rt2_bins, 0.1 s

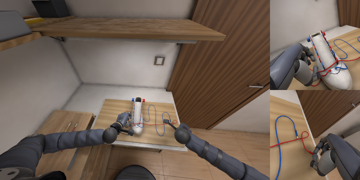R 408 -282 890, 5 -2 -100, 73 -69 5, 0, tips 17 37 106, 19 53 108, 7 45 63, -10 42 56, -22 42 51. L 436 62 952, 29 -35 -89, -95 -1 -30, 5, tips 17 -33 106, 18 -62 108, 7 -43 74, -10 -40 66, -21 -39 60. Base. Camera 132 6 1561, 71 6 -70, 8 -100 0

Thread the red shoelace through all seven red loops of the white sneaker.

0 130 130 134 123 119 136 255 128 128 128 128 128 128 128 128 128 128 128 128 128 128 128 129 130 129 119 131 127 241 128 128 128 128 128 128 128 128 128 128 128 128 128 128 128 128 128 128
